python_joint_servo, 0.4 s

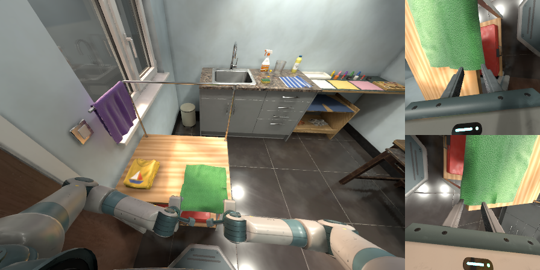R joints 25 31 -88 128 -3 -97 -2, 370 -97 856, 49 0 -87, 87 0 49, 48. L joints 40 37 -106 130 1 -92 12, 370 141 854, 49 0 -87, -87 1 -49, 48. Torso joints 902. Base. Head 4 45. Camera 135 6 1629, 70 5 -71, 7 -100 0
right.servo_j([0.440, 0.548, -1.532, 2.235, -0.054, -1.687, -0.037])
right.gripper.move(0.048)
left.servo_j([0.695, 0.642, -1.847, 2.273, 0.011, -1.607, 0.210])
left.gripper.move(0.048)
torso.move(0.902)
base.move(0.000, 0.000, 0.000)
head.move(0.071, 0.786)

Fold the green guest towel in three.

right.servo_j([0.338, 0.544, -1.678, 2.180, -0.494, -1.671, 0.056])
right.gripper.move(0.057)
left.servo_j([0.579, 0.604, -1.984, 2.216, -0.418, -1.712, 0.297])
left.gripper.move(0.057)
head.move(0.071, 0.787)
